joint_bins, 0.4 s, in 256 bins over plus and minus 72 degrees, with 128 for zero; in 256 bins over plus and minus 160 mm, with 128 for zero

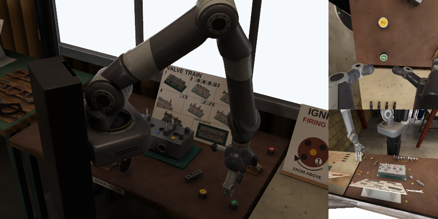R joints 39 45 17 124 -47 20 -20, 441 -163 100, -1 1 -100, 87 50 0, 44, tips 0 -35 158, 30 125 157, 0 32 160, -30 125 157. Torso joints 932. Base. Camera -316 -1042 1078, 41 76 -51, 88 -47 0

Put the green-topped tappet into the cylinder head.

124 134 124 125 126 124 133 73 128 128 128 128 128 128 128 128 128 128 128 128 128 128 128 128
